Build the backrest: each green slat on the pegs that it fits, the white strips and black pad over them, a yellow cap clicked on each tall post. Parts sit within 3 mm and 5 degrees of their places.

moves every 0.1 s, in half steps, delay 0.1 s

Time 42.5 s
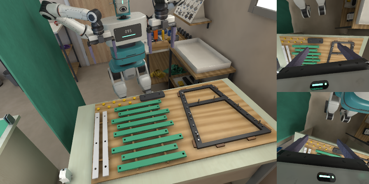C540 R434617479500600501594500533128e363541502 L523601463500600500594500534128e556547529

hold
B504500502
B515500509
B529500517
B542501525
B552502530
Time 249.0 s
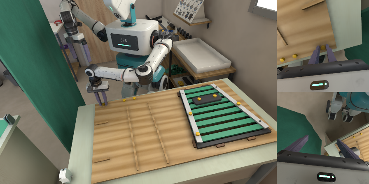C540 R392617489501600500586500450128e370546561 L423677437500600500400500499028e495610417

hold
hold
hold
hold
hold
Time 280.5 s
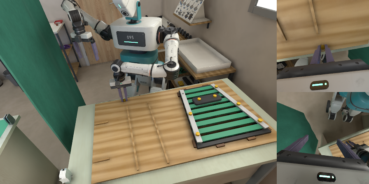C540 R404617490501600501592500461128e372546558 L458677444500600500401500487018e531614428

L500450500
L507424499
L522416501e515450490
L556438498e551466489
L588470498e583488493
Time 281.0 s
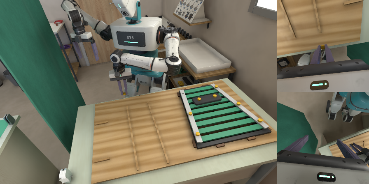C540 R403617490501600501592500461128e372546558 L461661444499600499401499487018e532606426

L605492496
L607498497
L606502498
L608502498
L608502498
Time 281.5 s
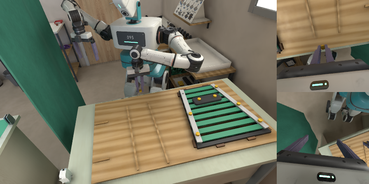C540 R403617490501600501592500461128e372546558 L489659443499600500401499487018e559605427

L607502497
L605502496
L606500494
L604500488
L605502487
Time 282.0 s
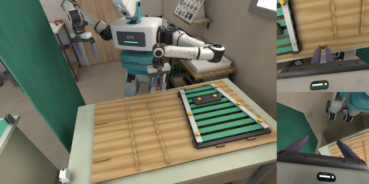C540 R404617490501600501592500461128e372546558 L518659442499600500401499487018e590603442

L605500487
L605500491
L602502501
L593506509
L567516511
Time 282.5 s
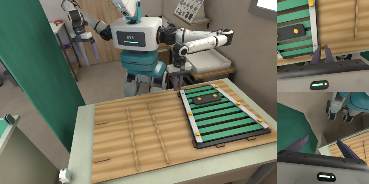C540 R404617490501600501592500461128e372546558 L547659441500600500401500487018e613595471

L539526508
L519532503
L507530499e501504503
L501518498
L498506499
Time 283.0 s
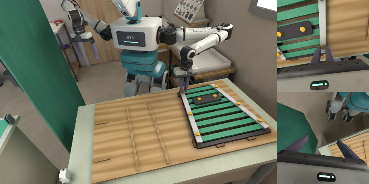C540 R404617490501600501592500461128e372546558 L554666442500600500401500487018e617591483

hold
L500500500
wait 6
L500502500
hold
L500506500
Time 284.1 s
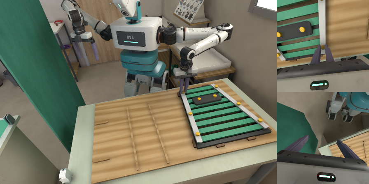C540 R404617490501600501592500461128e372546558 L554667442500600500401500487018e617591483

L500510500
L500512500
L500512500
L500510500
L500512500
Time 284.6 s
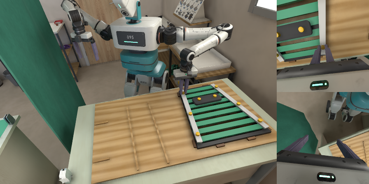C540 R403617490501600500592500461128e372546558 L554669442500600500401500487018e617591483

L500518500
L500520500
L500500500
hold
hold
